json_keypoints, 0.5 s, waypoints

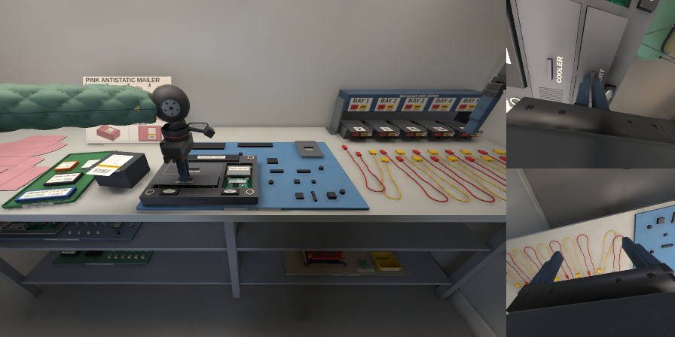R 525 -511 1104, 0 0 -100, 0 100 0, 110. L 613 202 917, -5 2 -100, -100 0 5, 7. Head 0 33. Camera 147 -2 1256, 83 0 -56, 0 -100 0
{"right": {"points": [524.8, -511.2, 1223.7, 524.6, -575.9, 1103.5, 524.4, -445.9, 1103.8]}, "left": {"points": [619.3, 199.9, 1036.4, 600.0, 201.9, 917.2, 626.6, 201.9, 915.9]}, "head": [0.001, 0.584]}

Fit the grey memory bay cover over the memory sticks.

{"right": {"points": [524.5, -511.2, 1223.8, 524.4, -575.9, 1103.6, 524.1, -445.9, 1104.0]}, "left": {"points": [619.4, 199.5, 1028.1, 603.4, 201.5, 908.8, 623.4, 201.5, 907.8]}}
